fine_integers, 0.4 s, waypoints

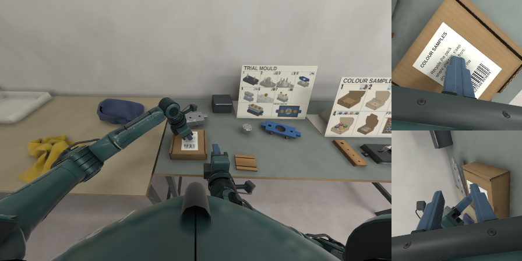R 382 -70 141, 94 -2 -34, -34 1 -94, 40. L 522 28 64, 15 -32 -94, -91 -42 0, 0. Base. Head 0 46. Camera 110 0 537, 70 0 -72, 0 -100 0
38163,-7010,14073,-14477,14837,-10318,3975,52230,2776,6414,24583,-15722,4512,0,0,0,0,-12,8008

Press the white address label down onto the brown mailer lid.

38163,-7018,14028,-14479,14840,-10316,3975,52237,2775,6709,24589,-15717,4479,0,1,-3,-1,-7,8001
